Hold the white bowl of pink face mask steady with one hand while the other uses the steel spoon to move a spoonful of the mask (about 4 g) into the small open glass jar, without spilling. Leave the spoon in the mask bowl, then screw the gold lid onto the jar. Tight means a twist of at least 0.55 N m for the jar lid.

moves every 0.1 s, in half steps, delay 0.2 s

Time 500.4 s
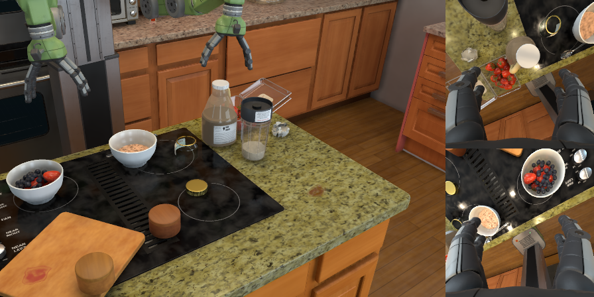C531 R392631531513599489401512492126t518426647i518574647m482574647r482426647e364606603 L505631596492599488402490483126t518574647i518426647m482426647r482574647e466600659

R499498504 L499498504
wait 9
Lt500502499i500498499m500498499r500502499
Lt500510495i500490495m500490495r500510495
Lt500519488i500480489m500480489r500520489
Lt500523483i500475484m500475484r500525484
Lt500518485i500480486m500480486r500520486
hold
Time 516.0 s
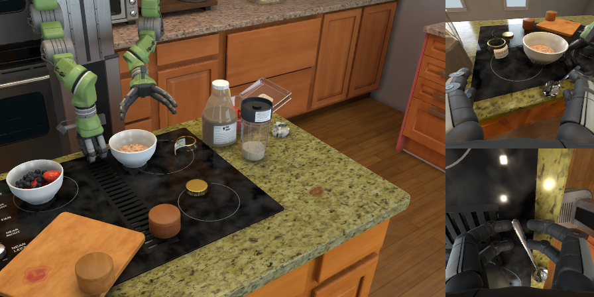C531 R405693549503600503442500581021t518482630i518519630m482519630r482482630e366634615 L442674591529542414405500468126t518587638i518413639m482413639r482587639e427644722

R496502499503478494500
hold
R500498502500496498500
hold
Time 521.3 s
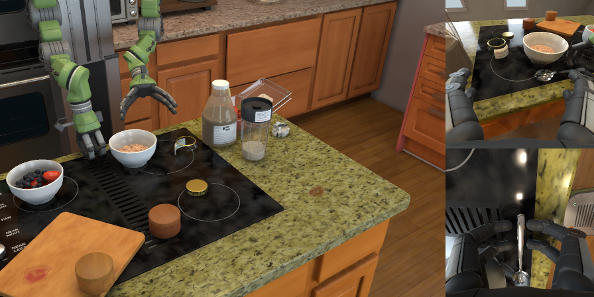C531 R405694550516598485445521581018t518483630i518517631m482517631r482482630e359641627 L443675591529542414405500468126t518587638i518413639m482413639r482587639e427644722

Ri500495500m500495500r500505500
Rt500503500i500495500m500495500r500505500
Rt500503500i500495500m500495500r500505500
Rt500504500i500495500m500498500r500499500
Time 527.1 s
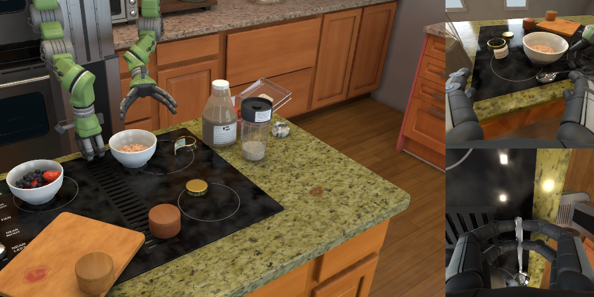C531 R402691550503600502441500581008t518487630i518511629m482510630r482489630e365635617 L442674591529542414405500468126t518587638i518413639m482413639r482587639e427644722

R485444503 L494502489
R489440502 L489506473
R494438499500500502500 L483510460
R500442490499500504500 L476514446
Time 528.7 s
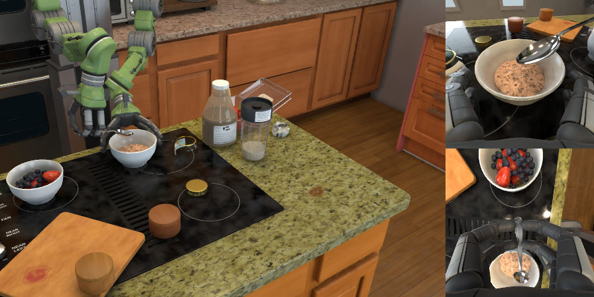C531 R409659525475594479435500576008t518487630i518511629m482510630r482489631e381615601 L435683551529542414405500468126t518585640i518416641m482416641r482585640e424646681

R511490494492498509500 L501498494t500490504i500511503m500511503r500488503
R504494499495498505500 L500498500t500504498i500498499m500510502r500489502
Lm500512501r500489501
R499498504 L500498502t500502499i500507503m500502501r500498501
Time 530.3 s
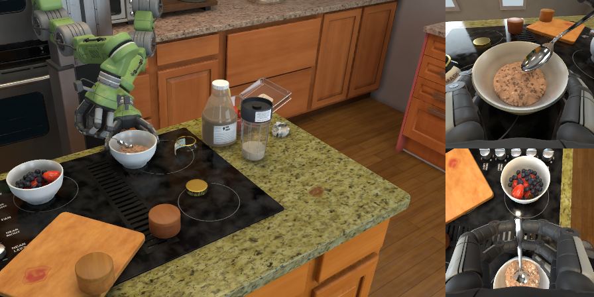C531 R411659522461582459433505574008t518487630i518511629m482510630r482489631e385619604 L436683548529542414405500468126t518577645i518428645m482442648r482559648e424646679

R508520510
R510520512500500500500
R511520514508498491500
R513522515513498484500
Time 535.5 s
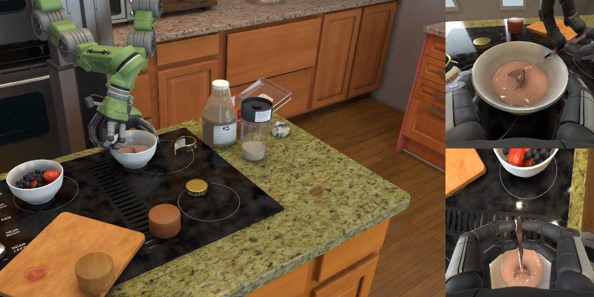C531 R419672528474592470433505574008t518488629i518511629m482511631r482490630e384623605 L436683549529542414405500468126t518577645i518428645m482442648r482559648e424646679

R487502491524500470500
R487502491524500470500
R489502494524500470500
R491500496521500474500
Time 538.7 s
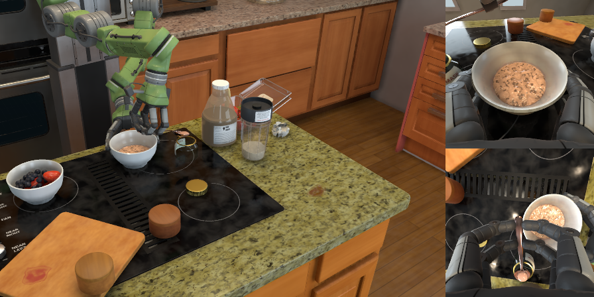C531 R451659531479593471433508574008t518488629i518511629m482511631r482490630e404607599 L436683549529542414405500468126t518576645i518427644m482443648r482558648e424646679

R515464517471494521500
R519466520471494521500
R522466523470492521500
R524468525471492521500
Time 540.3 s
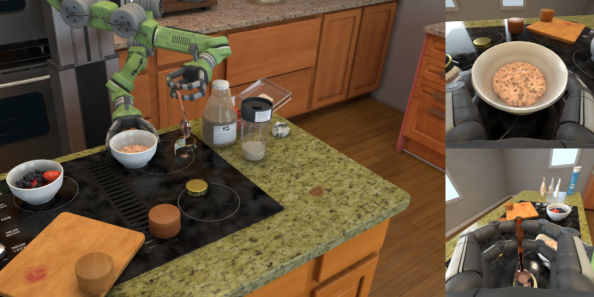C531 R473637549458518411410505543008t518487630i518511629m482511630r482490630e426606623 L436683549529542414405500468126t518576645i518427644m482443648r482558648e424645679

R506496509493496507500
R499496506
hold
hold
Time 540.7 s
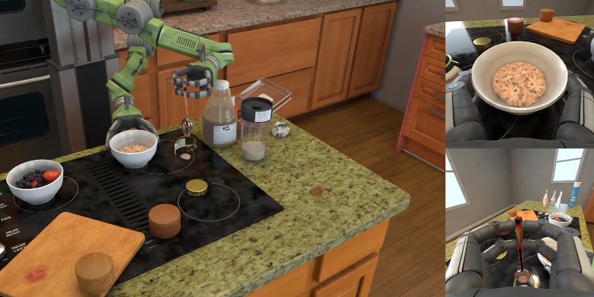C531 R476636551460510409409503540008t518487630i518511629m482511630r482490630e429604624 L436683549529542414405500468126t518576645i518427644m482443648r482558648e424645679

hold
hold
hold
hold
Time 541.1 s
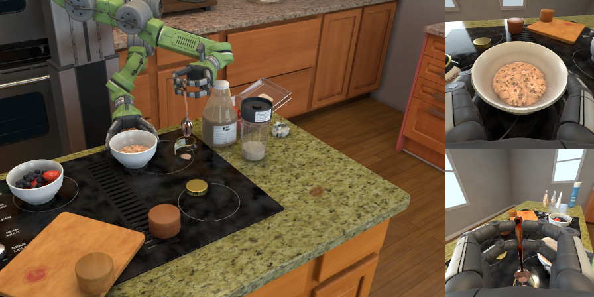C531 R475636551460510409409503540008t518487630i518511629m482511630r482490630e429604624 L436683549529542414405500468126t518576645i518427644m482443648r482558648e424645679

hold
R493498503
hold
hold
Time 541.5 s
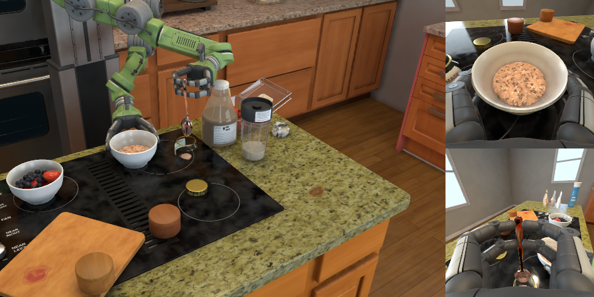C531 R475636551460510409409503540008t518487630i518511629m482511630r482490630e429605624 L436683549529542414405500468126t518576645i518427644m482443648r482558648e424645679

hold
hold
R496496501
hold
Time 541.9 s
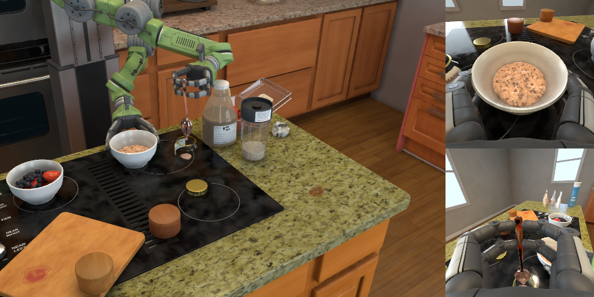C531 R475636551460510409409503540008t518487630i518511629m482511630r482490630e428605624 L436683549529542414405500468126t518576645i518427644m482443648r482558648e424645679

hold
hold
hold
hold
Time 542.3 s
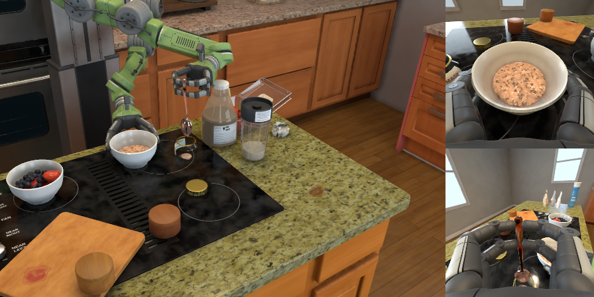C531 R475636551460510409409503540008t518487630i518511629m482511630r482490630e428605624 L436683549529542414405500468126t518576645i518427644m482443648r482558648e424645679

hold
hold
R492500498503502496500
R487502495507504493500
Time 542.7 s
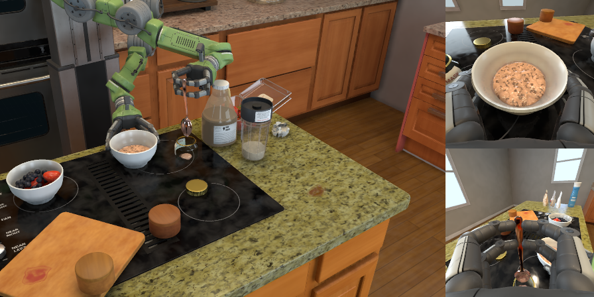C531 R475636551460510409409503540008t518487630i518511629m482511630r482490630e428605624 L436683549529542414405500468126t518576645i518427644m482443648r482558648e424645679

R480506488514506489500
R473510482520506483500
R469512480522508480500
R468514477525510478500
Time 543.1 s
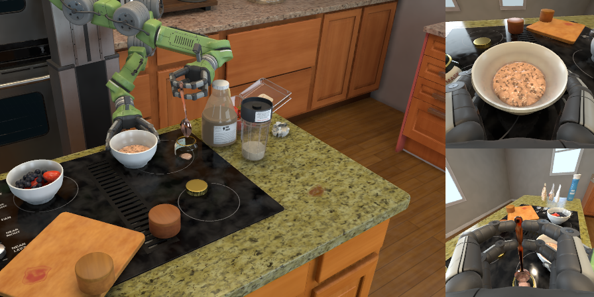C531 R472638549458522412411506544008t518487630i518511629m482511630r482490630e425606623 L436683549529542414405500468126t518576645i518427644m482443648r482558648e424645679

R468514477525510478500
R468514477524510480500
R468514477524510480500
R470512478525510478500
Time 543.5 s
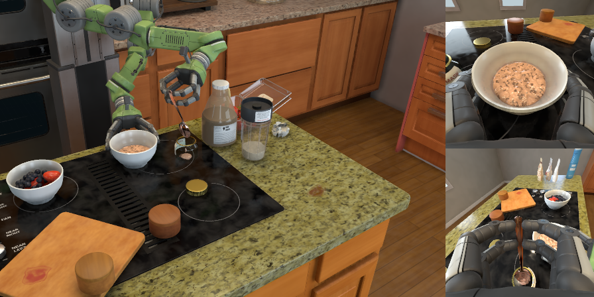C531 R465642544457544421415511552008t518487630i518511629m482511630r482490630e419608618 L436683549529542414405500468126t518575645i518427644m482443648r482558648e424645679

R470514478525510478500
R468514475525510478500
R468514477526510481500
R470512478524508480500
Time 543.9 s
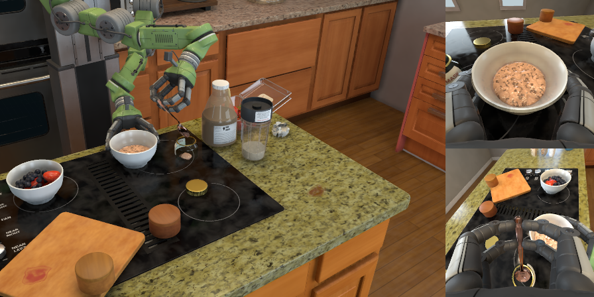C531 R459646539460564434422513561008t518487630i518511629m482511630r482490630e414609613 L436683549529542414405500468126t518575645i518427644m482443648r482558648e424645679

R470514478522508480500
R471512480522508482500
R478508486517508485500
R485506491512504490500
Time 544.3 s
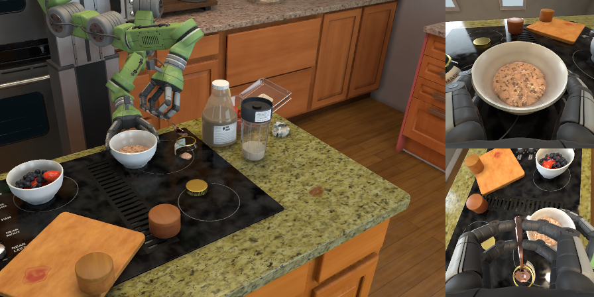C531 R453650534467580449427513568008t518487630i518511629m482511630r482490630e409610606 L436683548529542414405500468126t518575645i518427644m482443648r482558648e424645679

R492502498505502495500i500496498m500498500
hold
hold
hold
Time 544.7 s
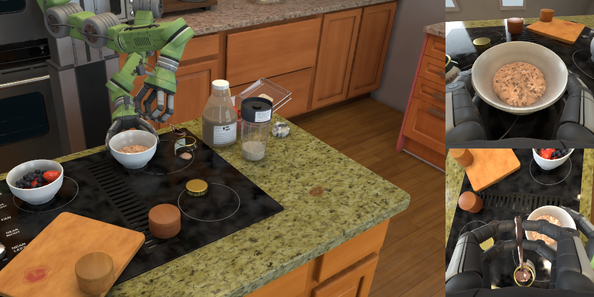C531 R451651532470584455430513570008t518487630i518511630m482511631r482490631e407610604 L436683548529542414405500468126t518575645i518427644m482443648r482558648e424645679

hold
hold
R502498502
hold
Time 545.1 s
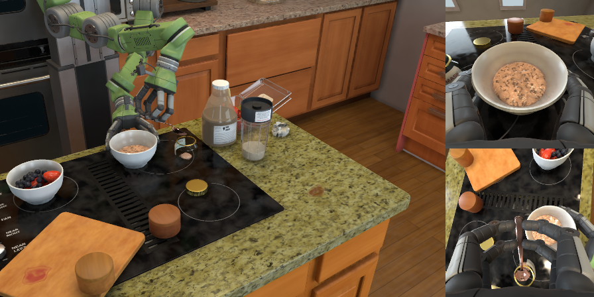C531 R452651532470584454430513570008t518487630i518511630m482511631r482490631e407610604 L436683548529542414405500468126t518575645i518427644m482443648r482558648e424645679

hold
hold
hold
hold
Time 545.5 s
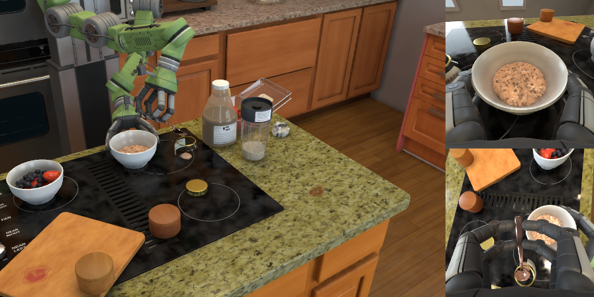C531 R452651532470584454430513570008t518487630i518511630m482511631r482490631e408610604 L436683548529542414405500468126t518575645i518427644m482443648r482558648e424645679

hold
R497502504504500499500
R496508501507500495500
R492516498514502491500
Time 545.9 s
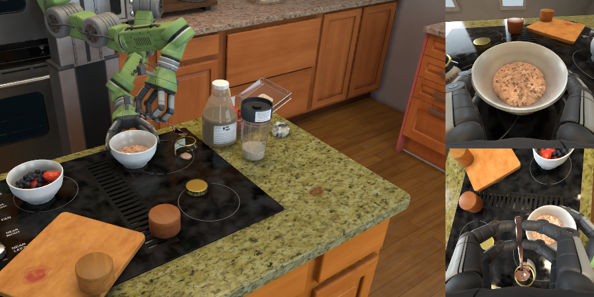C531 R452652533470584455430512570008t518487630i518511630m482511631r482490631e407610604 L436683549529542414405500468126t518575645i518427644m482443648r482558648e424645679

R491522496521502488500
R489528494526504483500
R487534493528504481500
R483534493528504481500
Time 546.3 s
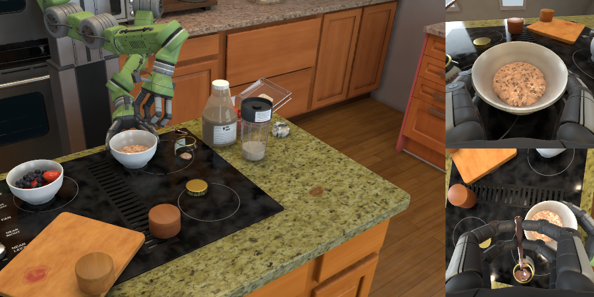C531 R451657532477592468432508573008t518487630i518511630m482511631r482490631e405610599 L436683549529542414405500468126t518575645i518427644m482443648r482558648e424645679

R479530492526504483500
R467522490521504486500
R456512487514502491500m500497499
R440500484507502497500
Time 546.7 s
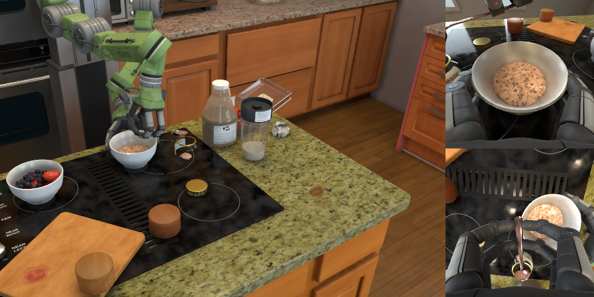C531 R446664530488598487435502576008t518487630i518511630m482511631r482490631e400611593 L436683548529542414405500468126t518575645i518427644m482443648r482558648e424645679

R426492484502500502500
R420486482497500506500
R420486482495500507500
R429490488492500511500
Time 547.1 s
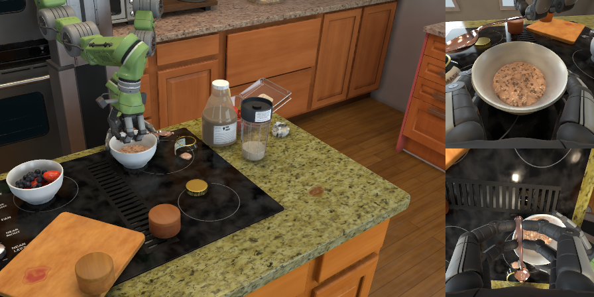C531 R432663525488599489435500576008t518487630i518511630m482510631r482490631e392614592 L436683548529542414405500468126t518575645i518427644m482443648r482558648e424645679

R444500497489500514500
R462512509484500517500
R476522518484500519500
R488528520486500518500
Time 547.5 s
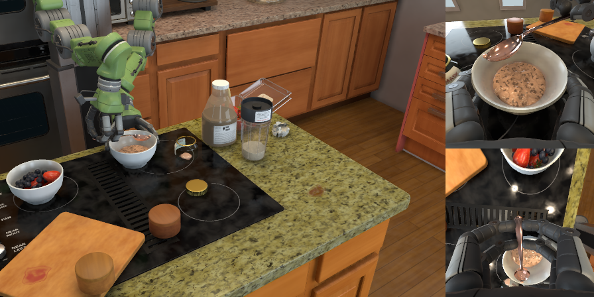C531 R419664524479596481435501576008t518487630i518511630m482510631r482490631e386618596 L436683548529542414405500468126t518575645i518427644m482443648r482558648e424645679

R496530520489500512500
R499528514
R500526508
R499520504
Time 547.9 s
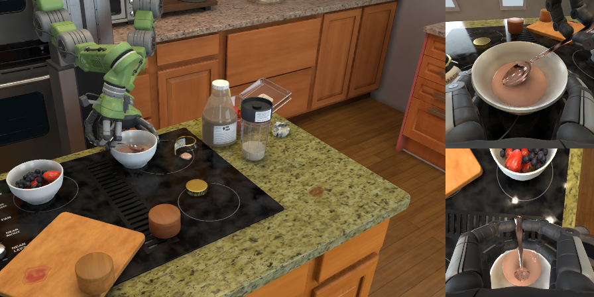C531 R417670527470592474435501576008t518487630i518511630m482510631r482490631e386623602 L436683549529542414405500468126t518575645i518427644m482443648r482558648e424645679

R498514502500500498500i500497498m500498499r500504497
R498508502502500498500t500501500i500499500m500499500r500501500
R497506504t500500499i500501500m500501500r500500501
Rt500499499i500502500r500499500
